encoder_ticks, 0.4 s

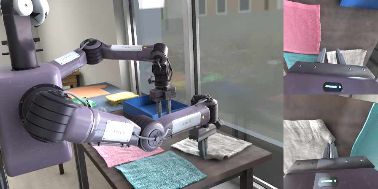R joints 60 -12 -2 32 -57 -95 -35, 649 -38 16, 0 0 -100, -97 -23 0, 4. L joints 110 20 -117 62 -81 25 40, 611 184 131, 0 0 -100, 100 0 0, 34. Torso joints 651. Base. Camera -5 -877 544, 42 87 -25, 89 -45 -8
2736,1914,2029,2415,1397,963,1647,4,3296,2276,722,2756,1124,2333,2502,34,651,0,0,2048

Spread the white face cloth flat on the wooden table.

2768,1899,1992,2392,1429,944,1647,0,3296,2277,722,2757,1124,2333,2503,35,651,0,0,2048
